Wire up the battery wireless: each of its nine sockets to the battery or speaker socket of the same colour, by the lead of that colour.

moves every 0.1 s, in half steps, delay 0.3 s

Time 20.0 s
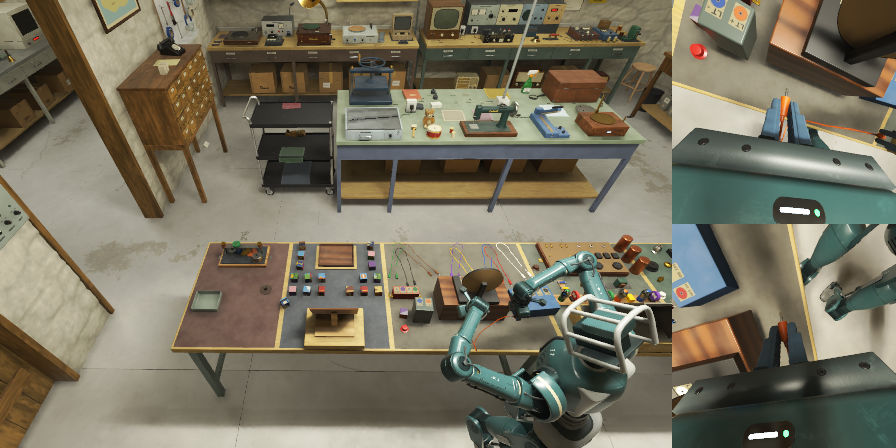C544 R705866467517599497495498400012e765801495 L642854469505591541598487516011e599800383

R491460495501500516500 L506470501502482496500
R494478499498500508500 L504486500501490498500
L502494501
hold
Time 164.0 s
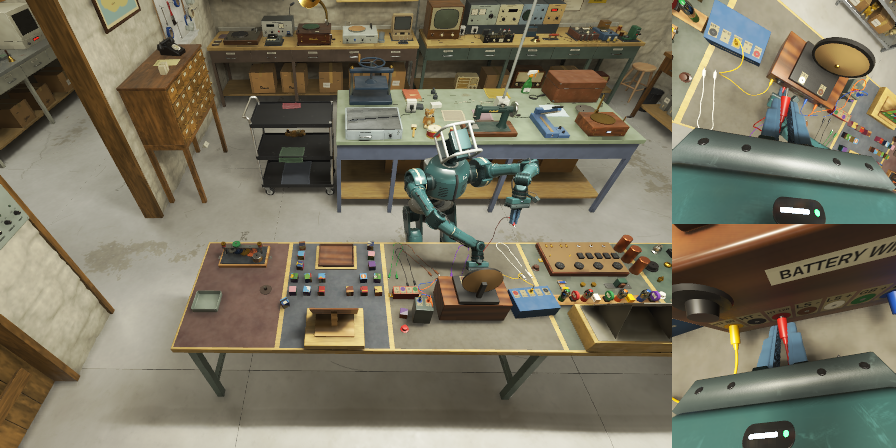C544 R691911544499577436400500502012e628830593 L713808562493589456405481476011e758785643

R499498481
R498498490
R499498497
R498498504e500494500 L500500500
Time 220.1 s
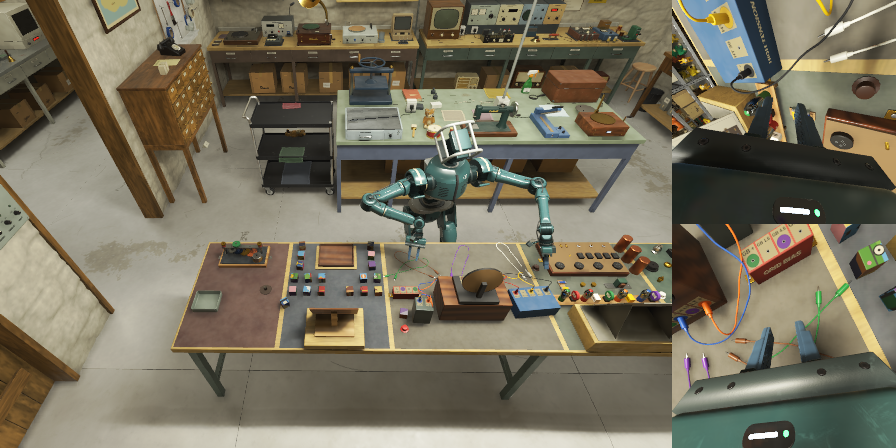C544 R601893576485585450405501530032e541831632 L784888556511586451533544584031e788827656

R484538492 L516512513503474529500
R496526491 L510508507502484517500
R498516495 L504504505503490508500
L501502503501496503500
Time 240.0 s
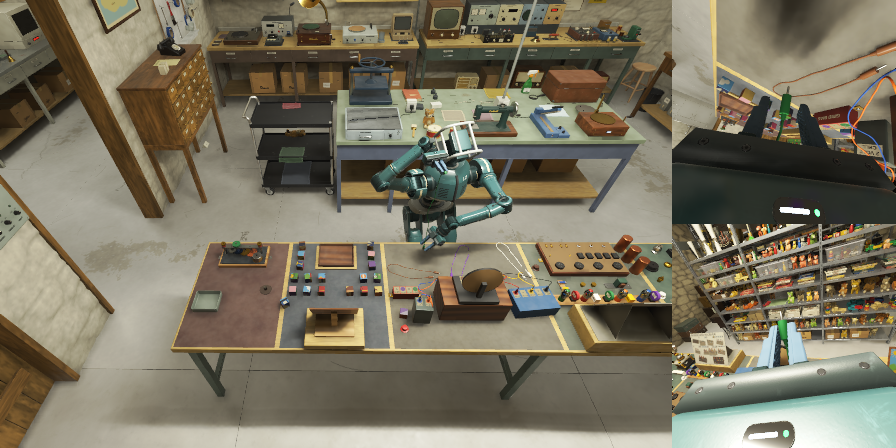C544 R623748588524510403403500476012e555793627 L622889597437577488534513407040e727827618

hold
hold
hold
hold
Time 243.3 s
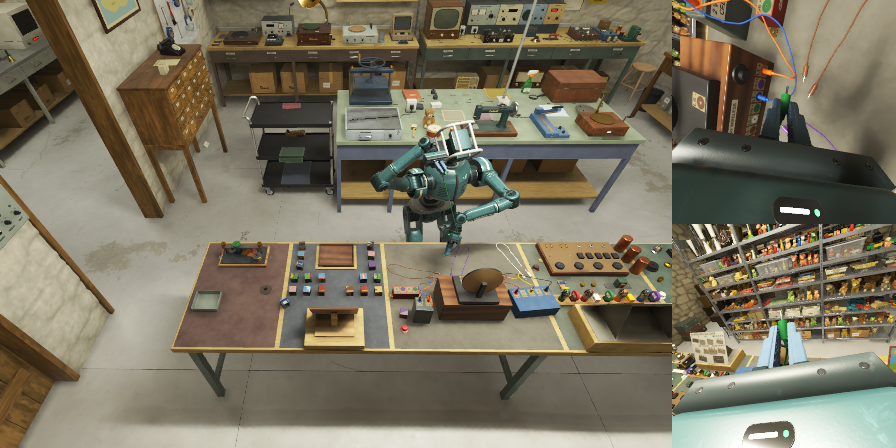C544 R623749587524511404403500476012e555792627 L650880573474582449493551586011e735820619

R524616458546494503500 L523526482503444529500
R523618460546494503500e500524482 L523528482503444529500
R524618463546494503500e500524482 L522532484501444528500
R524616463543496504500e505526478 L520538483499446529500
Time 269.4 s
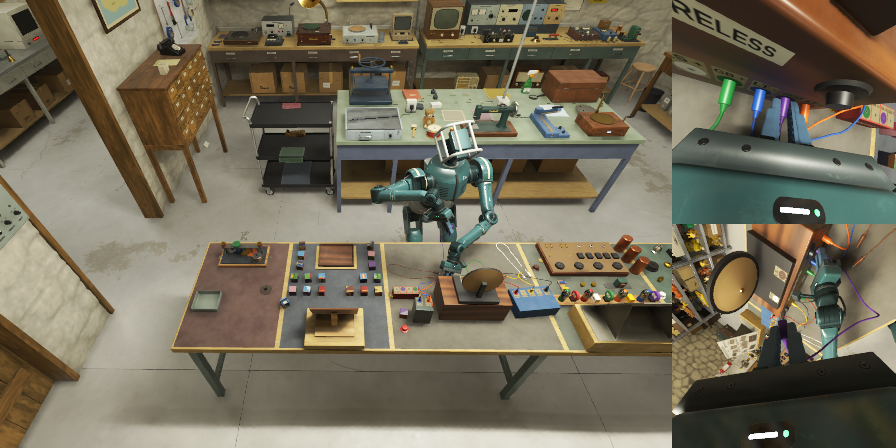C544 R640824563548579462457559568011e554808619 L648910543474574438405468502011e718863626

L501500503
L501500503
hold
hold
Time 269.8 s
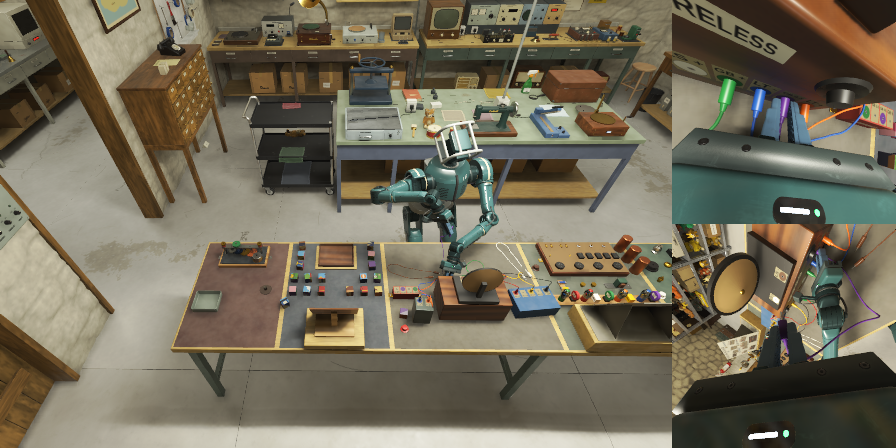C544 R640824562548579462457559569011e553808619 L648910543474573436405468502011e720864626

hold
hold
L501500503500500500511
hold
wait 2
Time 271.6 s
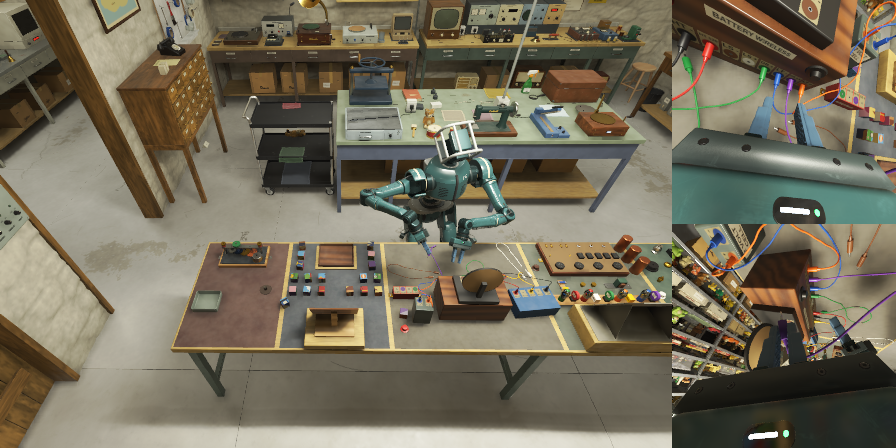C544 R614853552549573452519544588011e540825635 L663882564478575438405470498031e743857626

R422588468519544467500 L608452536515488492500
R424588468519542467500 L604454534516488490500
R448580471514532473500 L589460528514490491500
R482568475507516486500 L568468522510492494500
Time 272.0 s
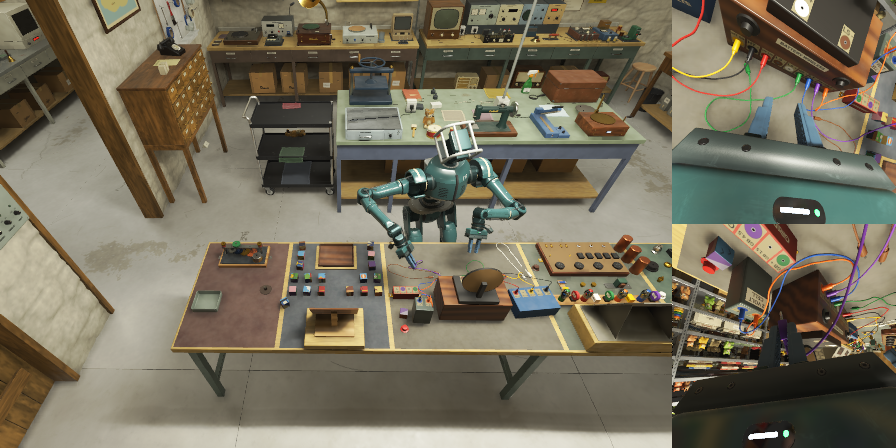C544 R597872545549568446557521579011e537829642 L686871571487582444404476487031e758850630

R503550481 L546476515507494495500
R506530488 L527486509
R505514496e506494489 L512494504503498499500e505498503
R503504499 Le505494503
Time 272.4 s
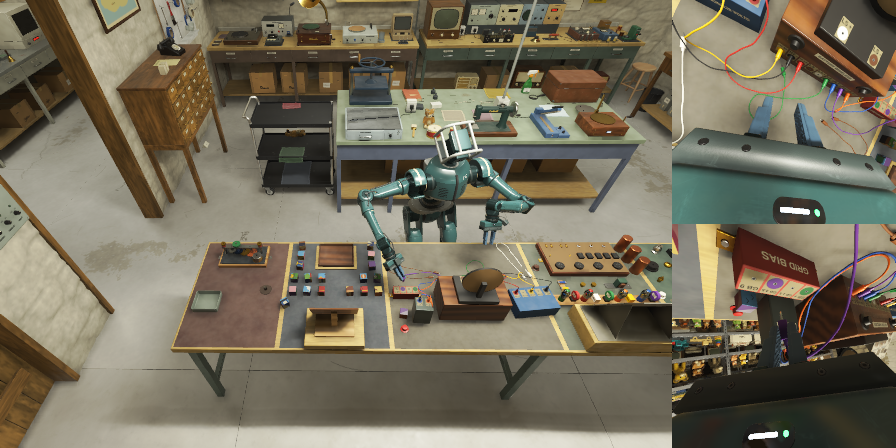C544 R586890539549565442576500565011e538831639 L705862578496587451404483479031e769844636

L503498499
R500502500500500500500
L500502500
hold
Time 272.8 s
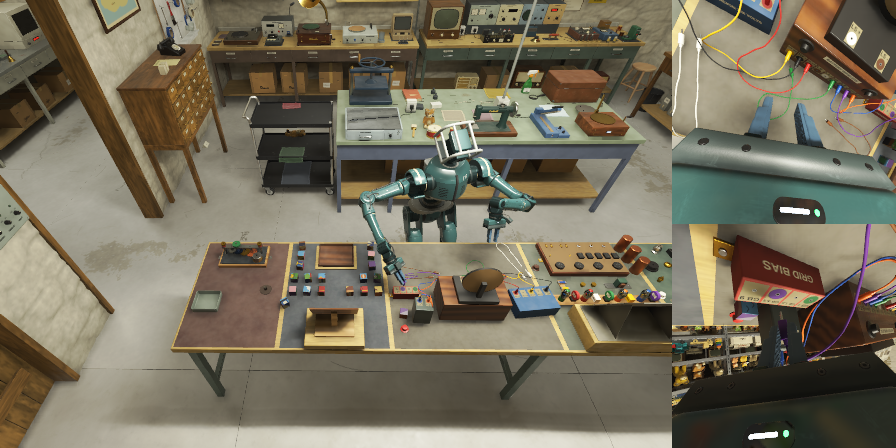C544 R587894537549564442576500565011e539830636 L708860579497588453404485477031e771842637

hold
R499510502
R499520502
R499524502501500498500
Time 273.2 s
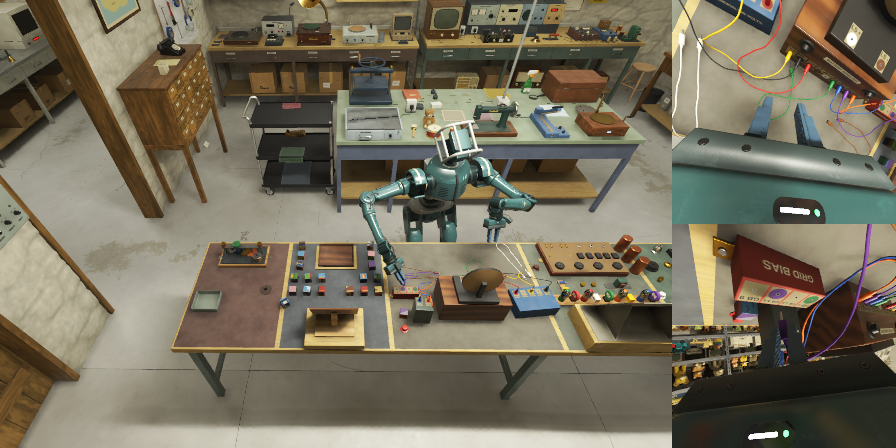C544 R587894537549564442576500565011e539830635 L709860579498588453404485476031e771842637

R499524502
R500520500
R500516500
R500512500
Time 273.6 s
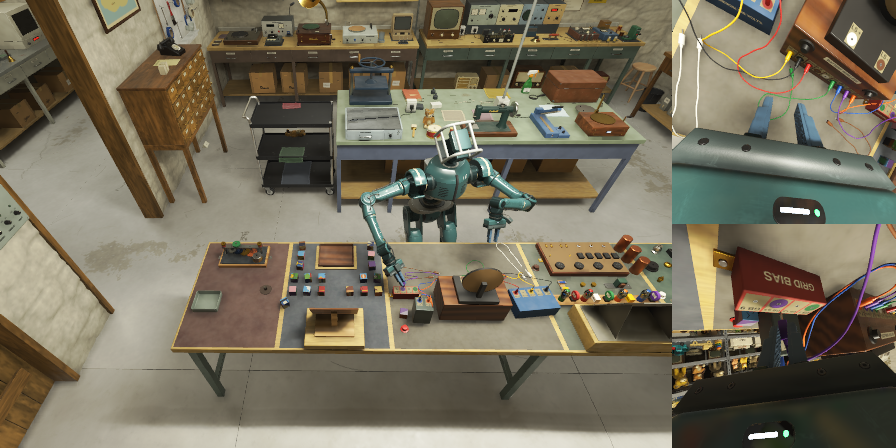C544 R587898537550564442576499565011e540831635 L709860579498588453404485476031e771842637

R500510500
hold
L500500500
hold
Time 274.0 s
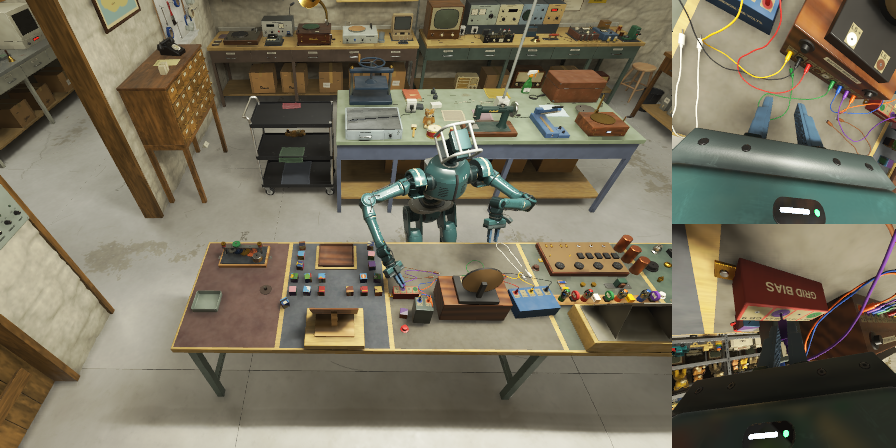C544 R587901537550564442576499565011e540832633 L709860579498588453404485476031e771842637

hold
R500510500
R500512500
R500512500
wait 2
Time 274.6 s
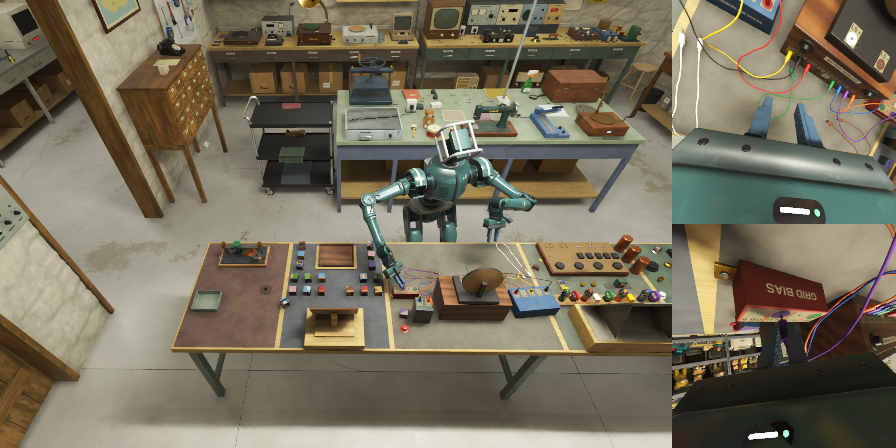C544 R587902537550564441576499565011e540832633 L709860579498588453404485476031e771842637

hold
R500516500
R500526500
R500534500
R500540500
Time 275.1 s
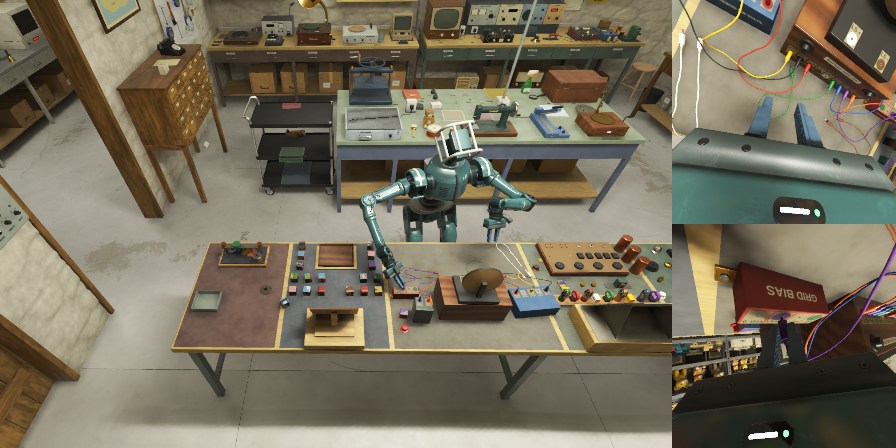C544 R587902537550564441576499565011e541833633 L709860579498588453404485476031e771842637

R500536500
R499530502
R499522502
R499512502
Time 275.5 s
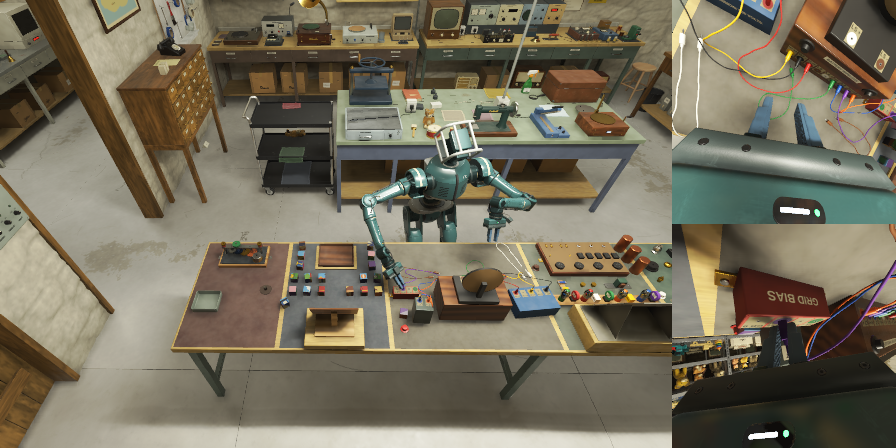C544 R587904537551562440576500565011e541834632 L709860580497588453404485476031e771842637

R499506502
R499500502
R499498502
hold
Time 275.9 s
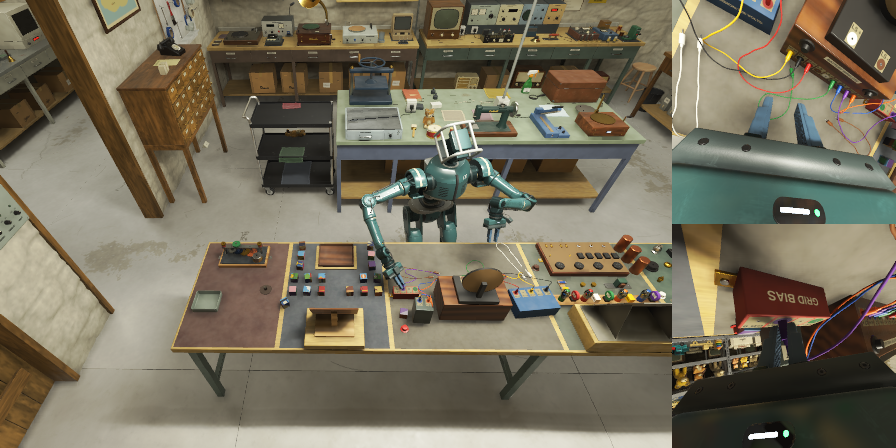C544 R587904537550563441576500565011e541834633 L709860579498588453404485476031e771842637

hold
R500500500500500500500
hold
hold
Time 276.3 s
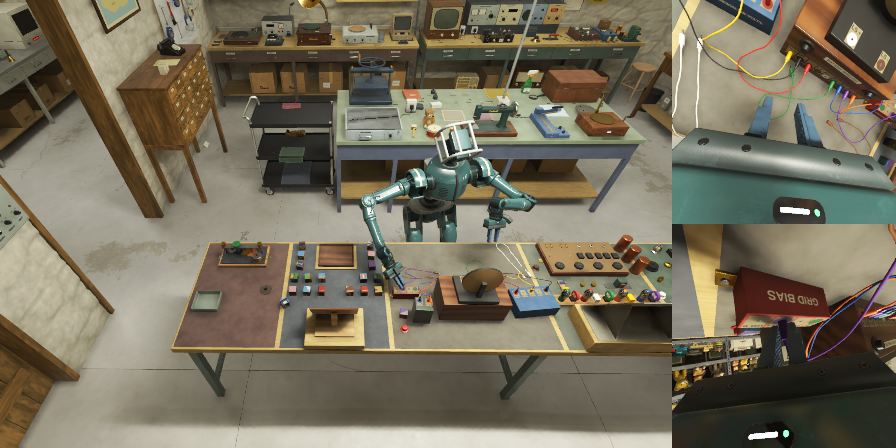C544 R587904537550564441576499565011e541833633 L709860579498588453404485476031e771842637

hold
R499500502500500500511
hold
hold
hold
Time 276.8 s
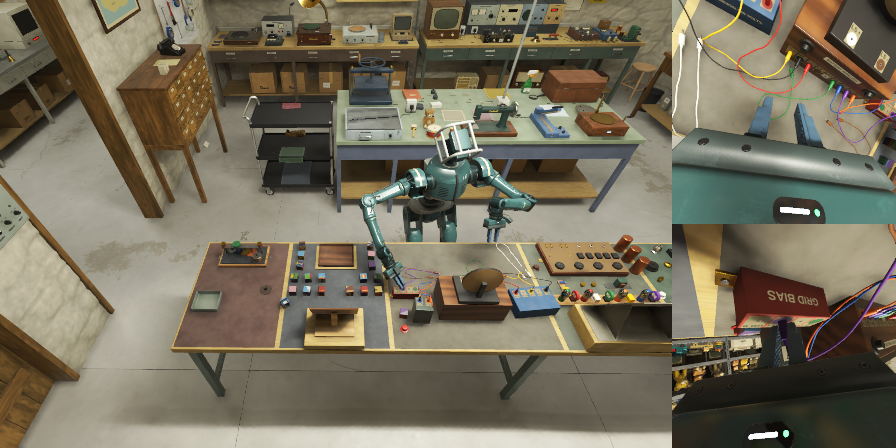C544 R587904537550564441576500565011e541833633 L709860579498588453404485476031e771842637

R495492504
R485476517502500501500 L498504499
R471456534 L496506500501502498500
R457436552 L496508500
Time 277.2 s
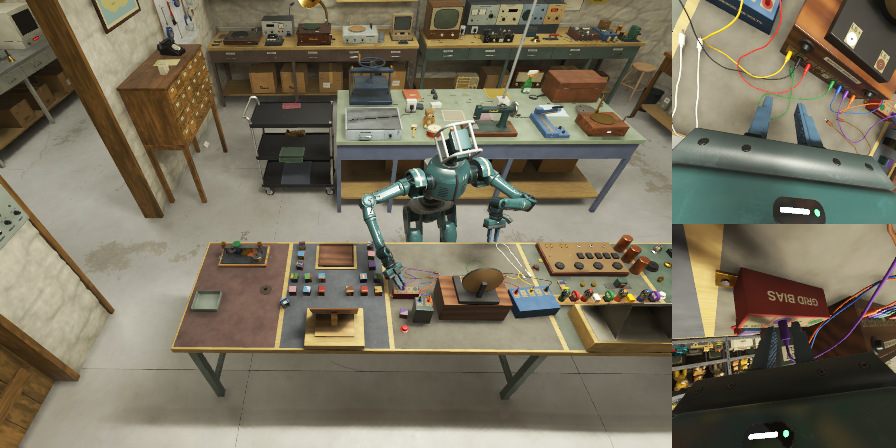C544 R586904537550564441576500565022e541833633 L709860579498588453404485476031e771842637

R455426560496494503500 L496508500501502498500
R467426559491482513500 L494512499501504498500
R490440549485470524500 L492514498503504499500
R516464531479460532500 L492516498504504497500
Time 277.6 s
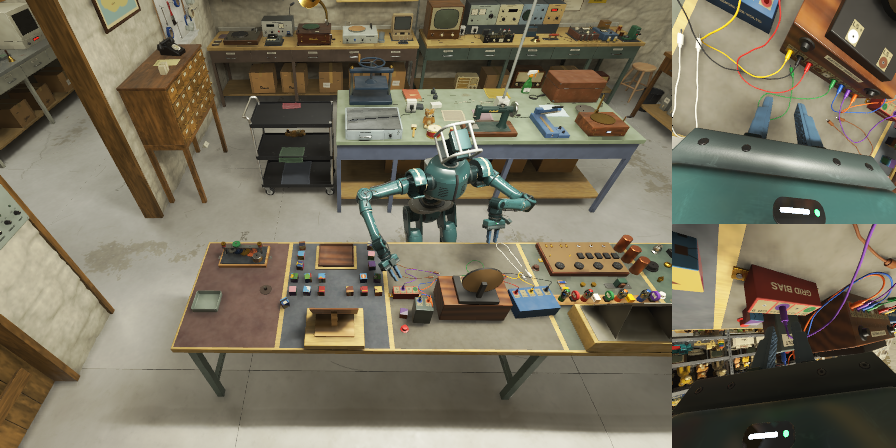C544 R579893546549565442576500565022e536831644 L708862579498589454404486477031e770842637

R529482517475454535500 L489518499502504496500
R534490513474452534500 L489522499502504496500
R536490514474450534500 L488524498504506497500
R536492514474450534500 L486526497504506497500
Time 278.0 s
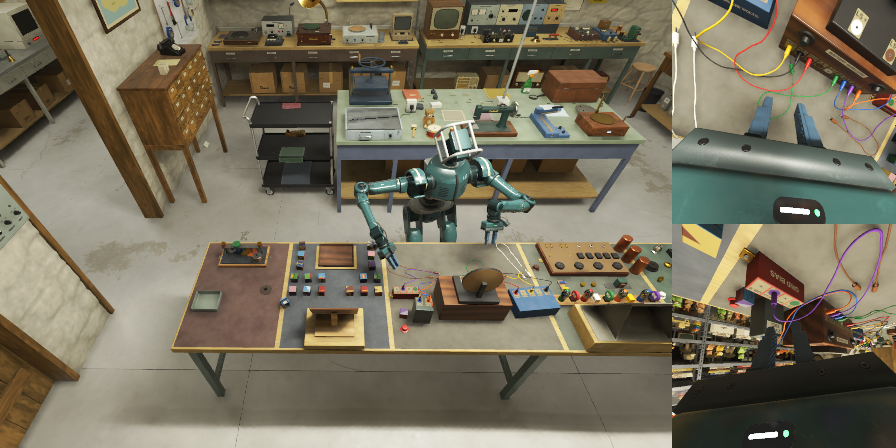C544 R579882555550567445556523579022e533831657 L706865579498590456403488480031e769843636

R534494513474452532509 L486526497504506497500
R534496513475452530500 L486528497504506497500
R536496514475450530500 L486528497504506497500
R536496514474450529500 L486528497504506497500
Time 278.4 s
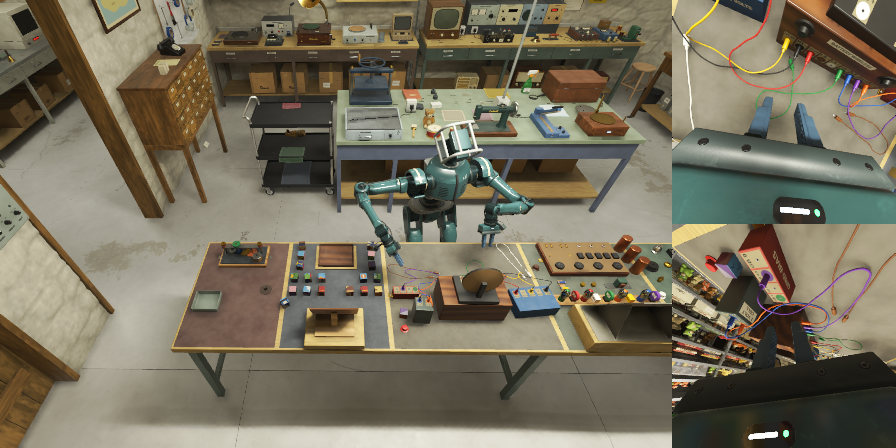C544 R586880558552570451515549586022e533831656 L703870578498591458402491484031e767845635

R534498513472450528500 L486528497504506497500
R536498514472448528500 L486528497504506497500
R535498516473448526500 L486528497504506497500
R535500516473448526500 L485528499504506497500
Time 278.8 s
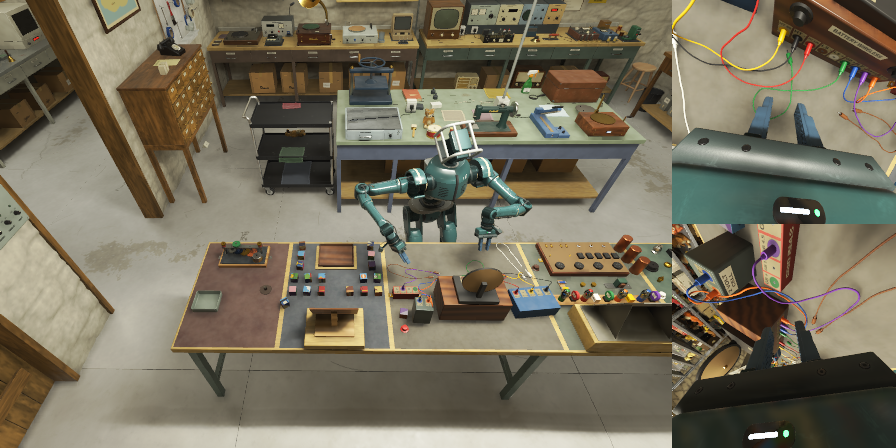C544 R594879561553573457471564572031e534830653 L700876577498592461401493488031e765847634

R534502513474448525500 L486526497504506497500
R534504513474448525500 L486526497504506497500
R533506515473448522500 L488524498
R533508515473446522500 L489522499501504498500
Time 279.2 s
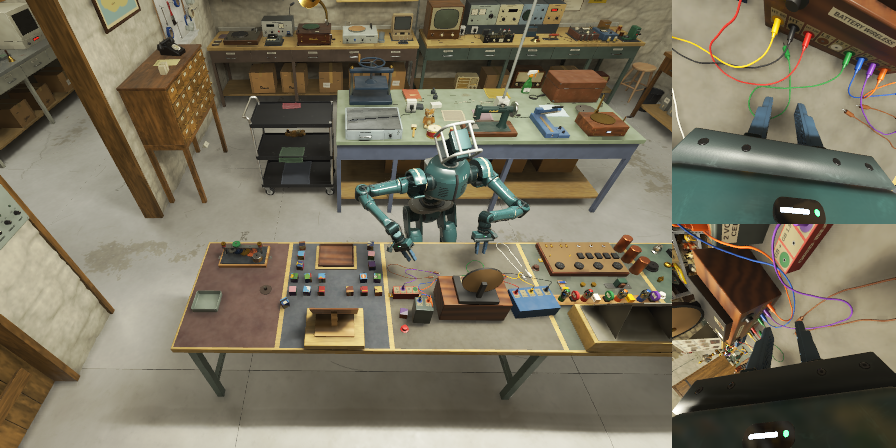C544 R601879565554575462435566538031e534830650 L697883577499593463400496492031e762849632

R534510513471446521500 L489522499504506497500
R534514513472446519500 L489520499504506497500
R533518515472446519500 L490516497503504499500
R533522515473446517500 L492514498501504498500
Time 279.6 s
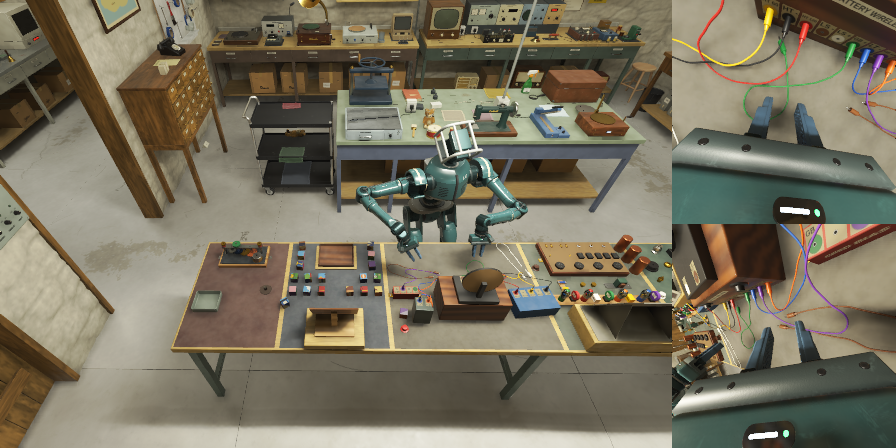C544 R609881568554578469417556495031e535830646 L694888576499594465400498496031e759851631

R536524514471444517500 L494512499
R536530514471444517500e510496472 L496510500503502499500e496502498
R533534515472444515500 L496508500
R531536514472446515500 L496506500500502500500
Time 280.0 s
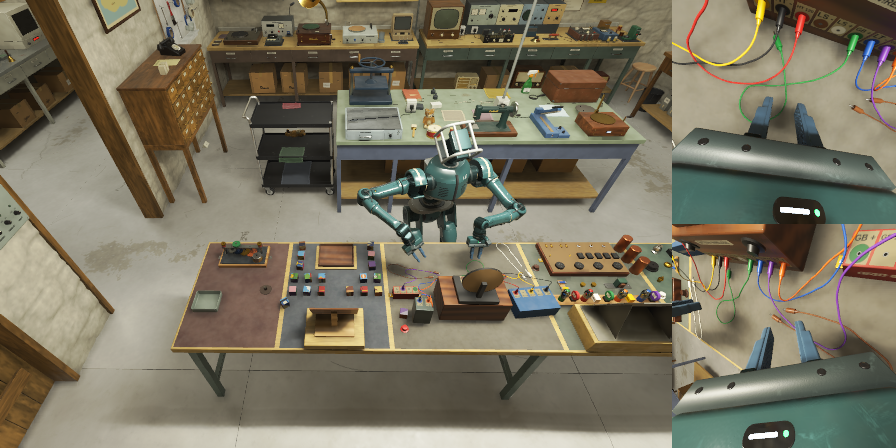C544 R616885571555579475422538451031e537830641 L692892576499594467400499500031e757852631

R533544515473446513500 L496506500500502500500
R536550514472444510500 L498506499
R533556510477452510500 L498504499
R529558506485470508500 L498504499501502498500
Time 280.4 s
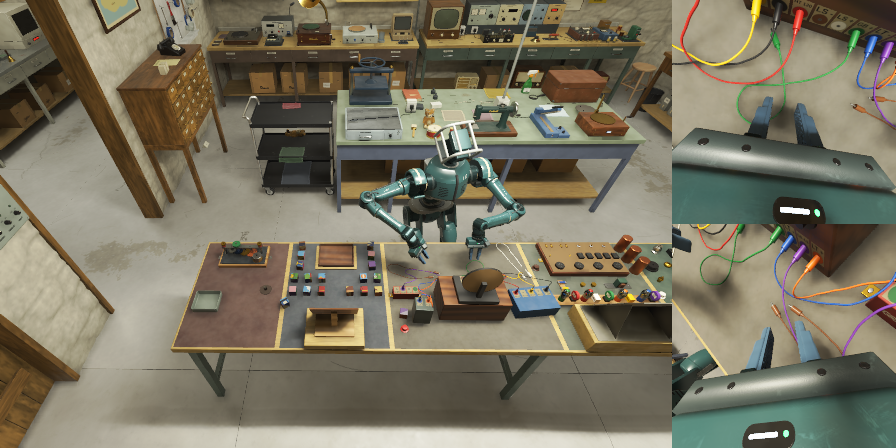C544 R624893574555581481448516416031e540830635 L691893576499595468400499501031e756853630

R522550500492488503500
R514534498 L500502500
R505518498500500500500
R503508499 L500502500
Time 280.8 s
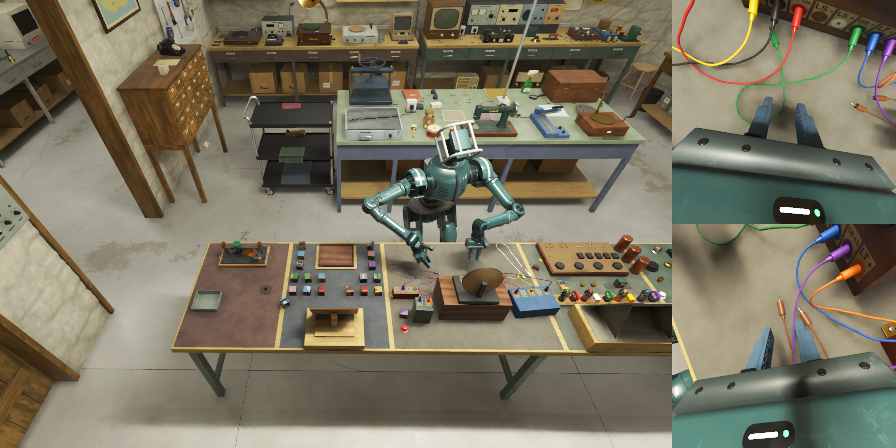C544 R631905575555582485474500403031e544832627 L691894576500595468400500502031e756853630

hold
hold
R513512498
R525524495500498500500e522504471
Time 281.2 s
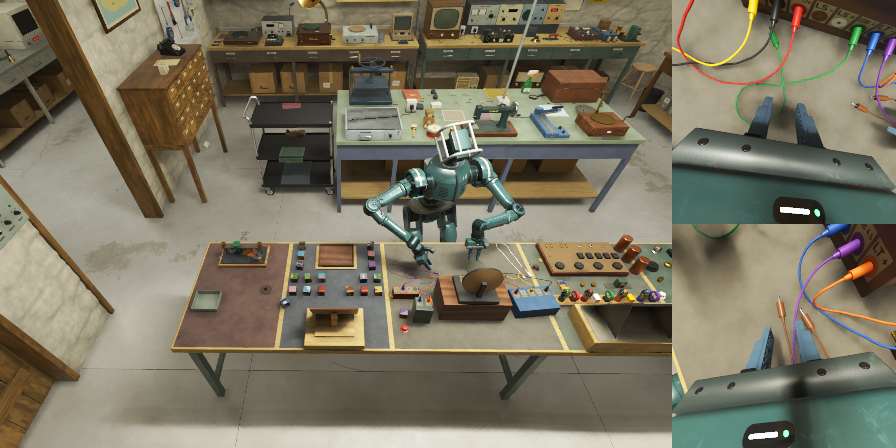C544 R632909575555582485475500403031e546834624 L691895576500595468400500502031e756853630

R538536493e532508460 L500500500
R541538490500498500500e538512457
R532534494500498500500
R520526497
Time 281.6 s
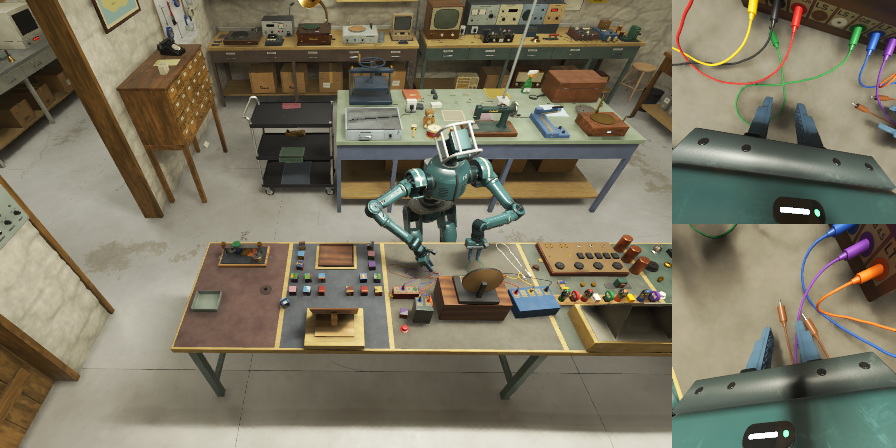C544 R636912574555582486475500403031e548834621 L691895576500595468400500502031e756854630

R510518498
R503510499
hold
hold
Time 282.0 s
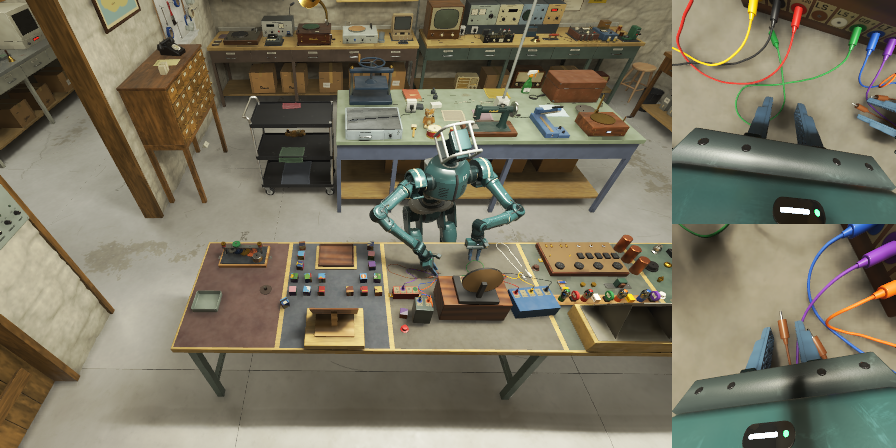C544 R642919573555582486476500403031e555837614 L691894576500595468400500502031e756854630

R500506500500500500469
hold
hold
hold
hold
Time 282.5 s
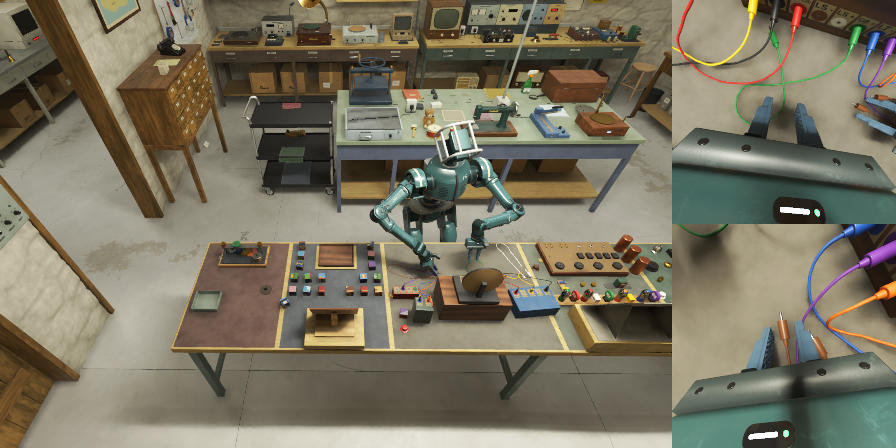C544 R642919573556582485476499403026e555837613 L691894576500595468400500502031e756854630

hold
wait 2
R498494517
R494482533
R491480552
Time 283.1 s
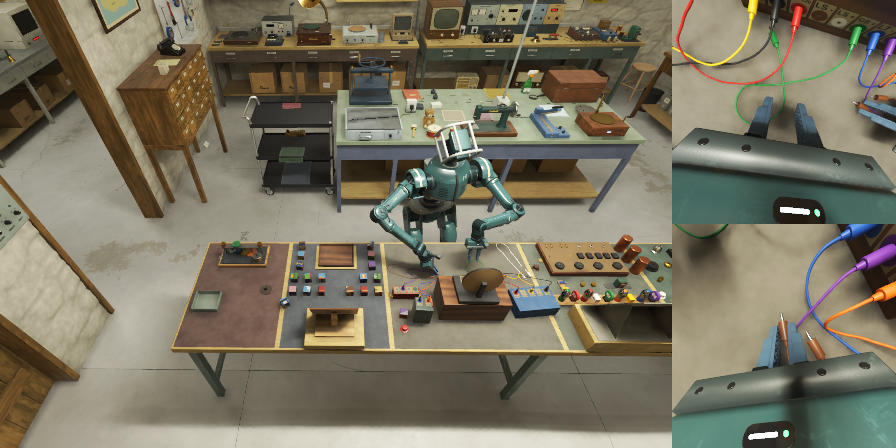C544 R642919572556582485476498403012e555837613 L691895576500595468400500502031e756854630

R489488569
R486496579
R487500581
R488504575
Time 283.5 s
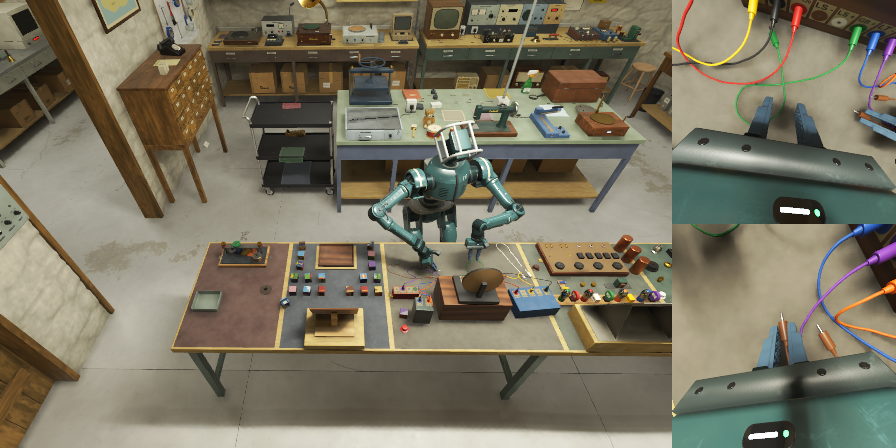C544 R641916579555582486476499403012e552836617 L691895576500595468400500502031e756854630

R490508562
R492514545503498499500
R495518527503498499520
R499516511
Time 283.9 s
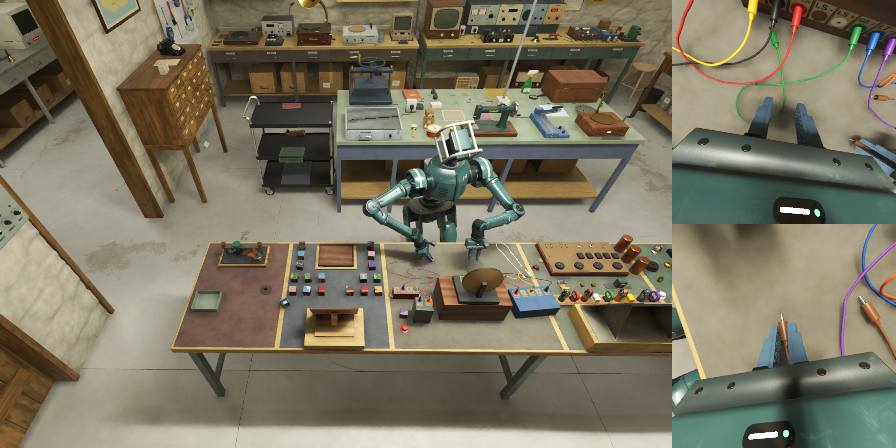C544 R638916596555582485476499403012e545837626 L691894576500595468400500502031e756854630

R501508503500500500500
hold
R500500500
hold
